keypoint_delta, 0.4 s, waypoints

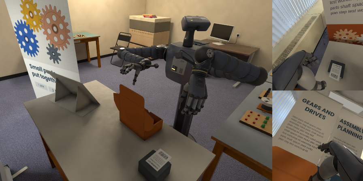R -27 419 900, -39 59 -71, -46 -79 -40, 96, tips 15 -12 123, 21 106 124, 4 106 126, -12 107 121, -28 101 104. L 207 377 554, -27 95 14, 2 -14 99, 57, tips 15 -11 125, 21 -83 125, 4 -83 125, -13 -83 122, -28 -86 109. Base. Camera 1559, 1 49 87, 100 -3 0

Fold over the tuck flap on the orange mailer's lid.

R549500476459499521485493509t500500500i500499501m500499500r500499500l499503499 L500500500500498505500500496t500500500i500500500m500500500r500500500l500500500 B500500500
